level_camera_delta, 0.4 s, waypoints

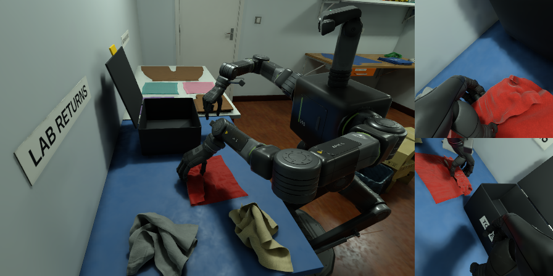R 51 465 946, 1 100 0, -73 0 -68, 36, tips 15 11 124, 15 82 126, 7 43 74, -10 40 66, -22 39 59. L -26 557 620, 0 100 -1, 98 0 18, 53, tips 16 -14 124, 21 -82 126, 4 -81 125, -12 -79 121, -28 -77 109. Base. Camera 577, 3 53 84, 100 -5 0

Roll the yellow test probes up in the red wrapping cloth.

R500500500500500500499t500501500i500498500m500500500r500500500l501500500 L499501500500500500515t499509500i500493500m500493500r500491500l500488500 B499500500
